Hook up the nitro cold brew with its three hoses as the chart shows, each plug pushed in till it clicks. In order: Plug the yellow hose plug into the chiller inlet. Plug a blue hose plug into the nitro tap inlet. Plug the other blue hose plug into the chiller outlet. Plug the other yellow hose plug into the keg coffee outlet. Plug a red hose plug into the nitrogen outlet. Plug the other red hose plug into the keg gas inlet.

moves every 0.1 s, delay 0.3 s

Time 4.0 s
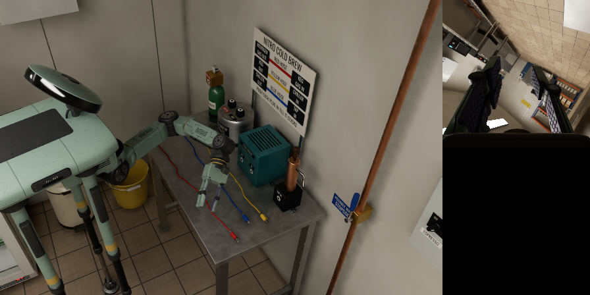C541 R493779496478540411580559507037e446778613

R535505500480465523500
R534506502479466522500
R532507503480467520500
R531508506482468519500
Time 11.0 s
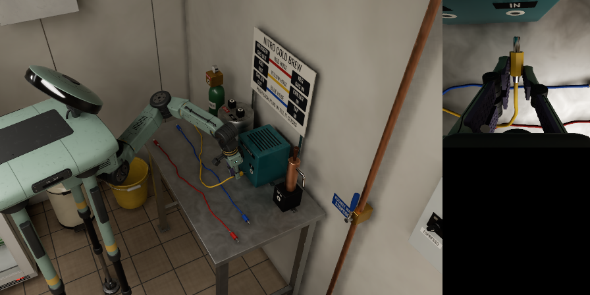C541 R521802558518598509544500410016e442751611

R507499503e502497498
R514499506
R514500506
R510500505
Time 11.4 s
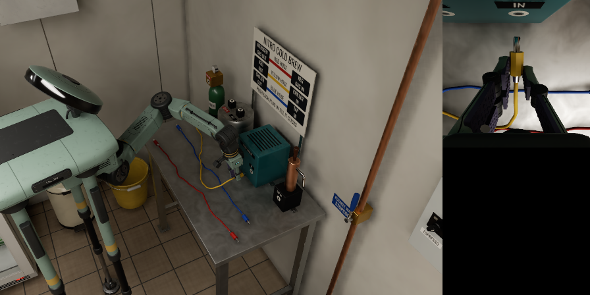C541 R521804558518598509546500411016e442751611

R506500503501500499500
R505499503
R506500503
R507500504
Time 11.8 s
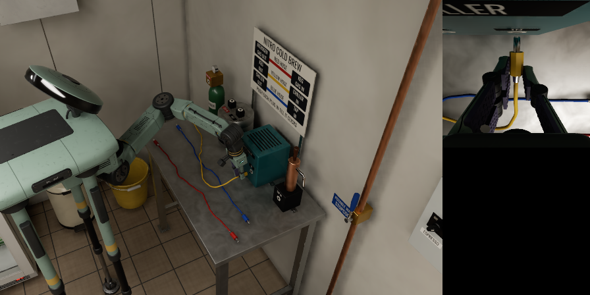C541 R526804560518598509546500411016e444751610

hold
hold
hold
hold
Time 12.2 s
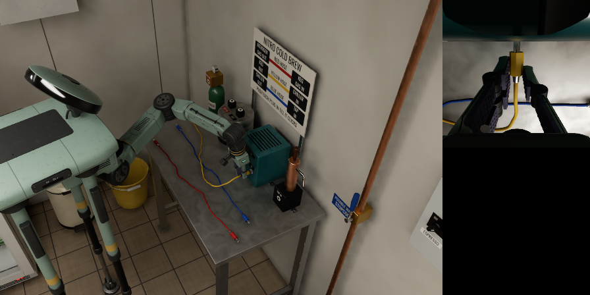C541 R528804561518598510546500411016e446751609

R506500503
R511500506
R512500507
R514501508
hold
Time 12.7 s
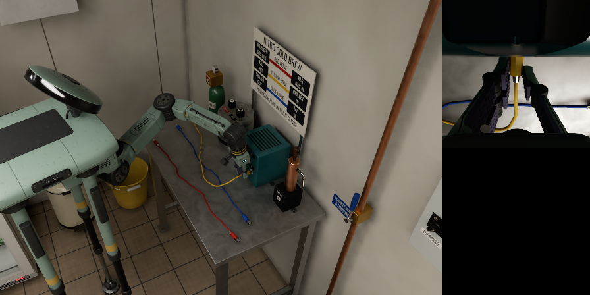C541 R529804562518598510546500411016e446752609

hold
R504501502
R499501500e494496503
hold
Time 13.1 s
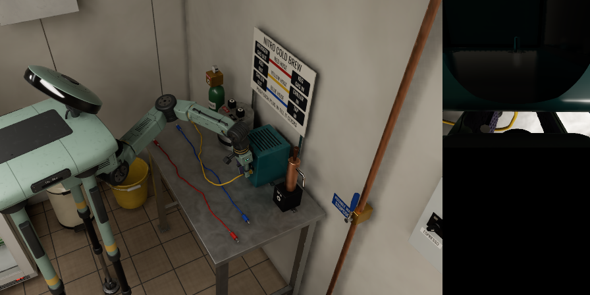C541 R531804563516598509546501411016e448752608

R499501500
hold
hold
R499501500500500500519
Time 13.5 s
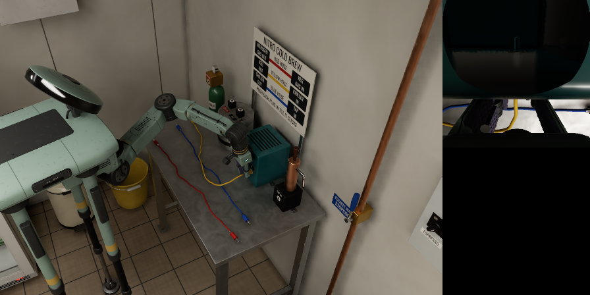C541 R531804563518598510546500411016e446751609

hold
hold
hold
hold
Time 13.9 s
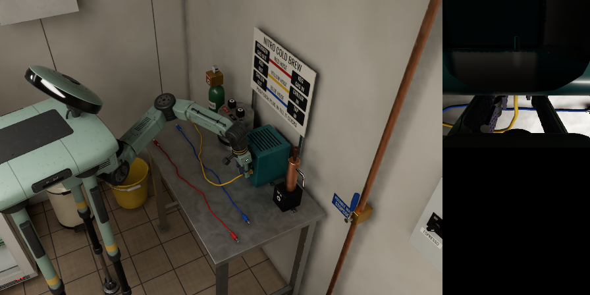C541 R531804563518598510546500411021e446751609

hold
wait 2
R492487495500501500500
R484476489500504500500
R482473482500513500500
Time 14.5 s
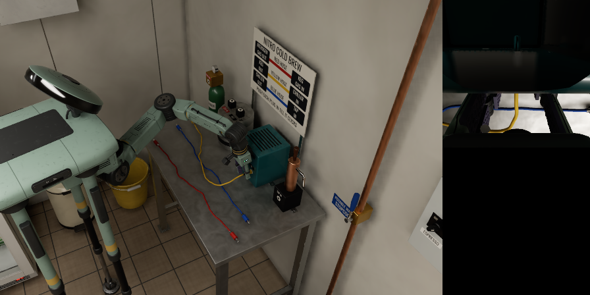C541 R531804563519598510546500411036e446751609

R487479478500522501500e497492499
R492487473500527501500
R495492470500528501500
R498497468500528501500
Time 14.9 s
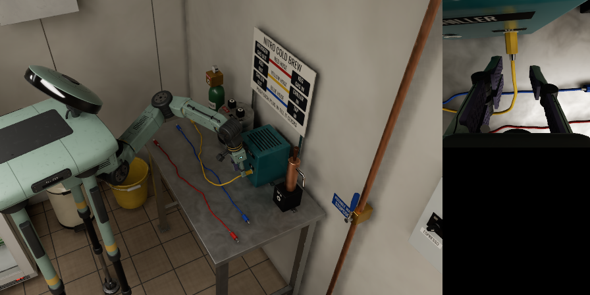C541 R525795557520598508535500406036e444749610

R501501468500528501500
R503504468500528501500e517507489
R505506469500528501500e518507488
R505507469500528501500e519509487
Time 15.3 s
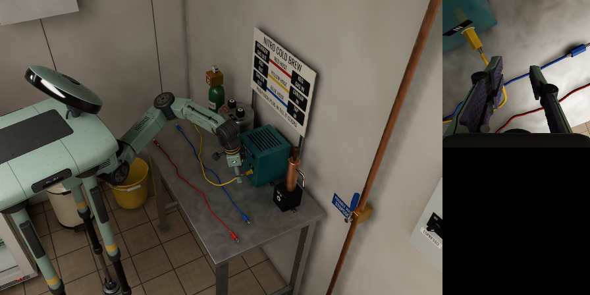C541 R523792545520598500496501400035e447749608

R505508469500528501500e519512487
R505510469500528500500e519511485
R505512470500528500500
R505516473500528500500
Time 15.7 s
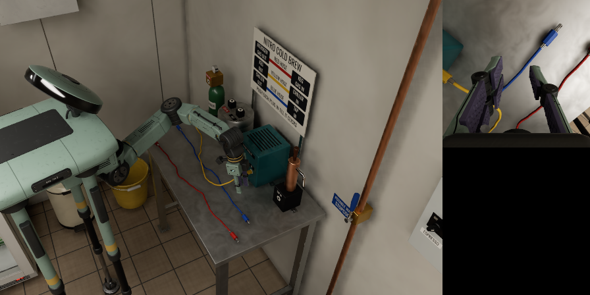C541 R525795532517598493458501409035e454752603

R504520477500528501500
R503524485500525501500
R501525493500519500500e505514497
R500517498500511499500
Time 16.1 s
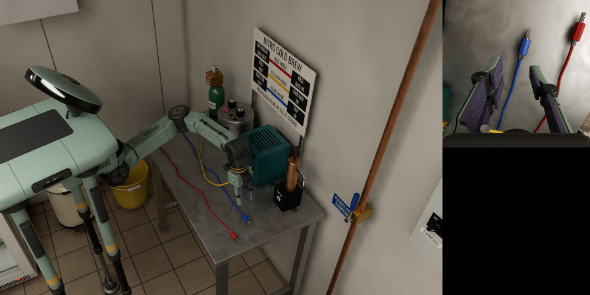C541 R527801521512598487425501433035e462758597

R500506500500504499500
R500500500500501500500
hold
hold
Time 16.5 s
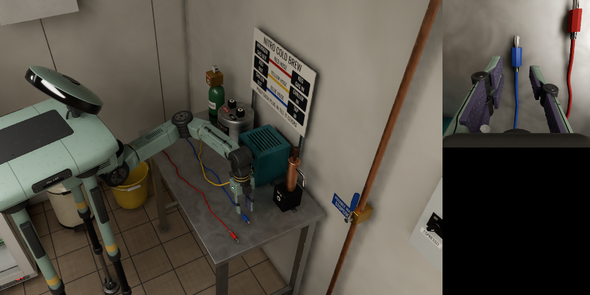C541 R528809518509598485412500452035e465764595

R500509500
R501518499
R501522499
R501518498
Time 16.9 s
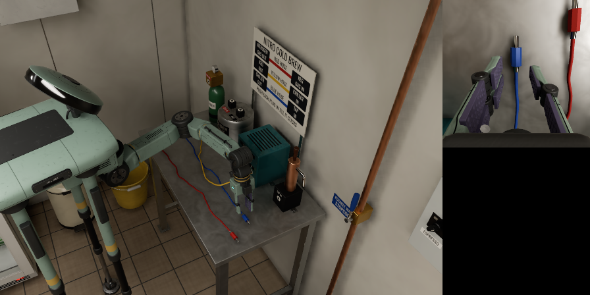C541 R528809518508598485412500453035e465764595

R501513499
R500509500
R500505500
hold
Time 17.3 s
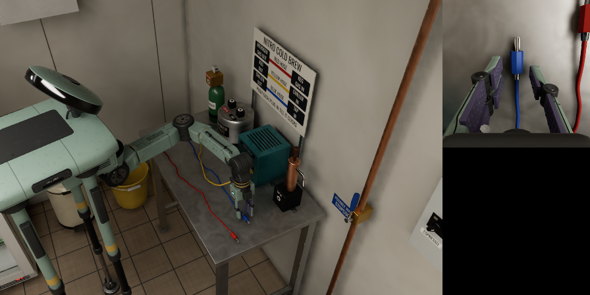C541 R528817517508599485412500453036e465769595

hold
R500500500500500500472
hold
hold
hold
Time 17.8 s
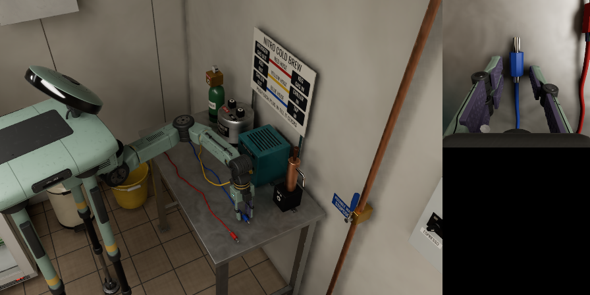C541 R528818517508599485412500453035e465770595

hold
hold
hold
hold
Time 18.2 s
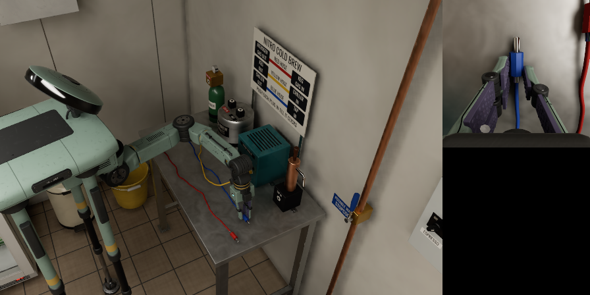C541 R528818517508599485412500453017e465770595

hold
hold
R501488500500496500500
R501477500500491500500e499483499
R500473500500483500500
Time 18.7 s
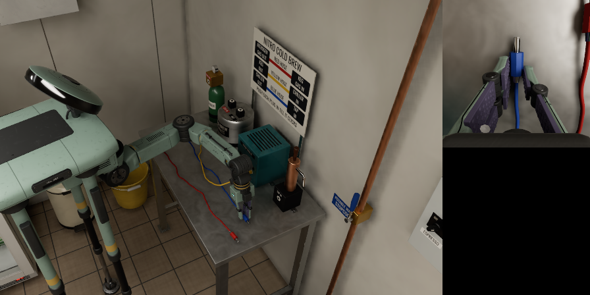C541 R528818517508599485412500453016e465770595

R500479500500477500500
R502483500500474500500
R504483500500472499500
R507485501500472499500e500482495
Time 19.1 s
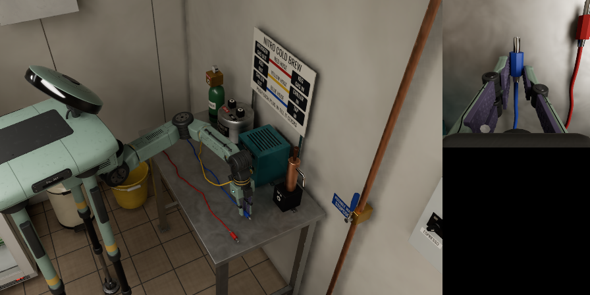C541 R528811517510598486419500442018e465764595

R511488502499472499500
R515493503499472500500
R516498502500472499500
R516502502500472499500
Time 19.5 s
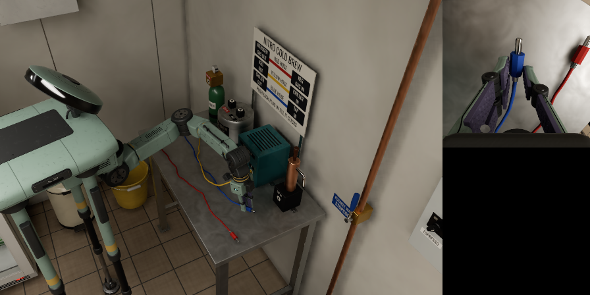C541 R530805517516598491446501416017e465758593

R516504504500472499500e507494488
R516505505500473499500e507495488
R517505505500472499500e507495487
R516506505500473499500e507496487
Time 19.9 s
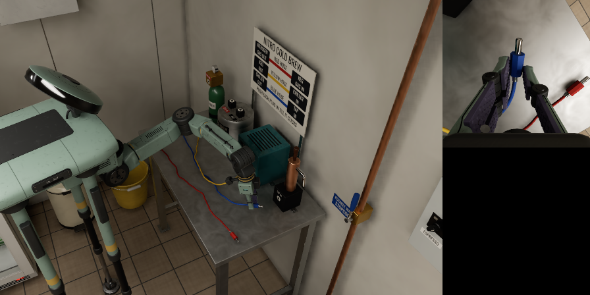C541 R536803518519598497484501401017e468755589

R515506507500474499500
R516507508500477499500
R515508508500483500500
R510505505500491500500
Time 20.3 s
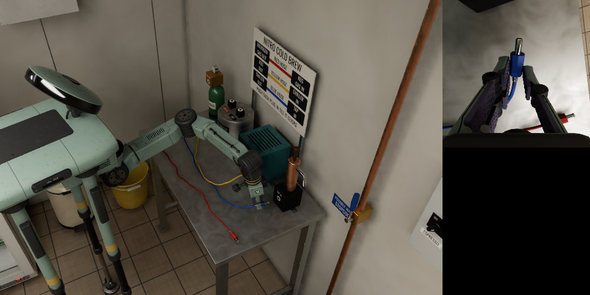C541 R543805520519598505523500403017e470753584

hold
hold
hold
R500509500
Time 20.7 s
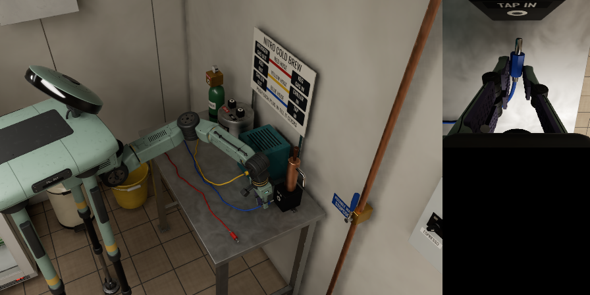C541 R548808523517598509546500411017e473754580

R499518500499500501500
R499521499
R499518499499500502500e501507501
R499512499
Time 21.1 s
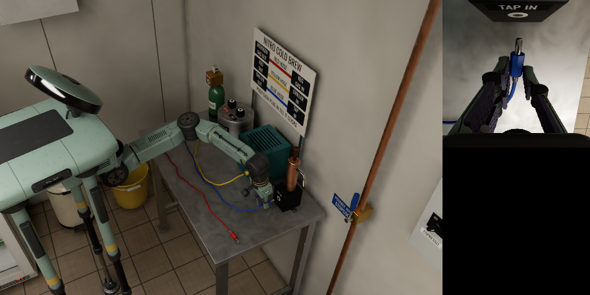C541 R549809523518598509546500411017e473755580

R499508500
R500505500
hold
R500500500
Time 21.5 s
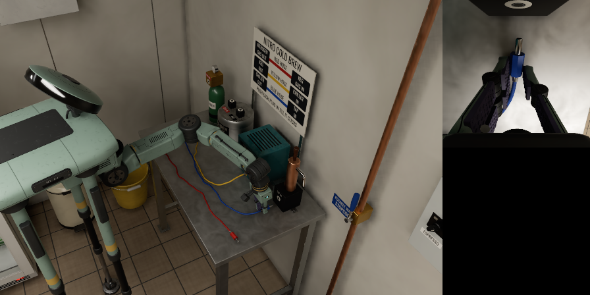C541 R548816523515598508546500411017e474758580

hold
hold
R500500500500500500510
R500500500500500500508
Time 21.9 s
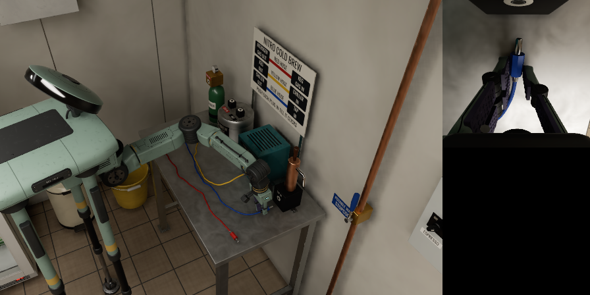C541 R548818523515599508546500411017e474759581

hold
hold
hold
hold
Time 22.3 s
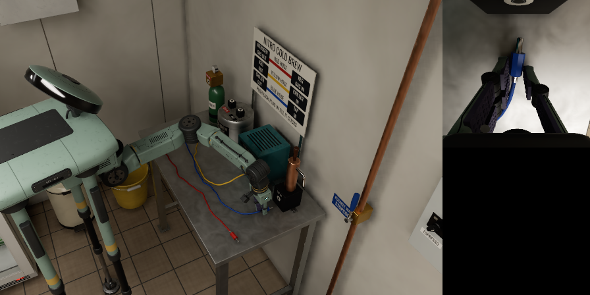C541 R548818523515598508546500411021e474759581

hold
R500502499
R500503498
hold
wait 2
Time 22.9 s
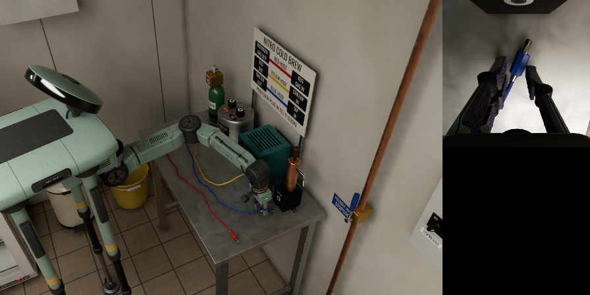C541 R548818523515598508546500411025e474759581

R500500501500511500500
R500500501500521500500
R500501501500526500500e495503509
R500501501500524500500
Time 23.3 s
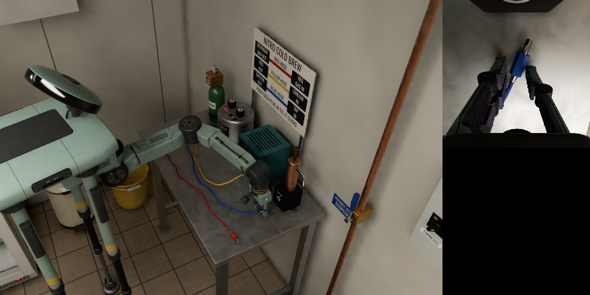C541 R548818523515598508546500411025e474760580

R500500500500515500500
R500500500
hold
hold
